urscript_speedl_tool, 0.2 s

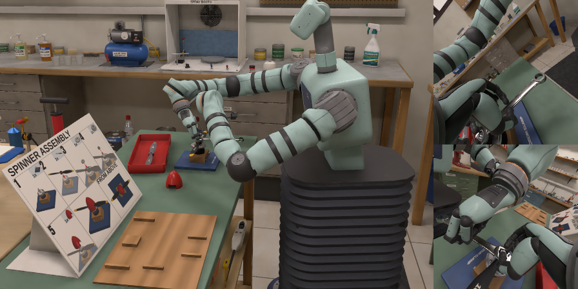R -70 590 1563, 41 91 1, 3 0 -100, 3, tips 15 28 90, 15 51 92, 6 36 62. L 0 596 1570, 7 100 5, -4 6 -100, 3, tips 17 -27 91, 17 -48 92, 5 -38 53. Base. Camera 683, 0 36 93, 100 1 0

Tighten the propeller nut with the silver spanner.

speedl(in_tool([-0.002, 0.003, 0.006, 0.00, 0.00, 0.00]), a=5) # right
rq_move(245) # right
set_thumb([0.000, 0.000, 0.000]) # right
set_index([0.000, 0.000, 0.000]) # right
set_middle([0.000, 0.000, 0.000]) # right
speedl(in_tool([-0.003, 0.001, 0.004, 0.00, 0.00, 0.00]), a=5) # left
rq_move(255) # left
set_thumb([0.000, 0.000, 0.000]) # left
set_index([0.000, 0.000, 0.000]) # left
set_middle([0.000, 0.000, 0.000]) # left
set_base([0.000, 0.000, 0.00])
